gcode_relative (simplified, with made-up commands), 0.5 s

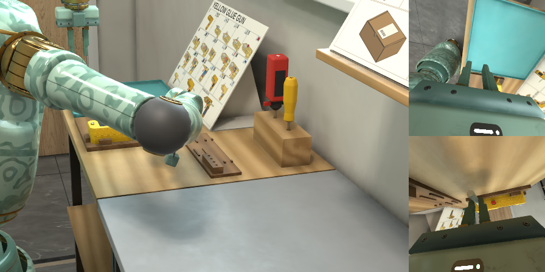R 433 -178 43, 25 74 -63, -95 32 0, 10. L 443 259 161, 0 0 -100, 94 -33 0, 25. Base. Camera -347 -1388 616, 56 75 -36, 81 -59 2

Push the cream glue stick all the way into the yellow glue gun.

T1 G91 G1 X4.0 Y11.9 Z0.2 A-0.4 B0.3 C0.0 S0.0
